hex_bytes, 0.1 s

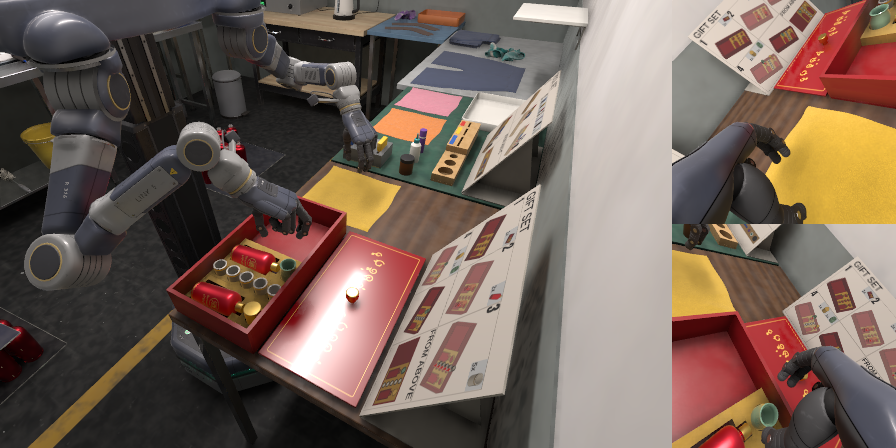R -113 492 534, -1 100 0, 100 1 4, 57, tips 15 11 124, 24 82 125, 6 83 125, -10 40 66, -21 39 60. L 55 533 869, -1 100 -2, -51 1 86, 57, tips 15 -11 124, 24 -82 125, 6 -82 125, -10 -40 66, -21 -39 59. Base. Camera 631, 0 66 75, 100 0 0

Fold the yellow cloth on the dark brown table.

90D8858377F87FC84866F80080080080080080080080080080080080080080080073085F8507EE7FA74F68E800800800800800800800800800800800800800800800800800800
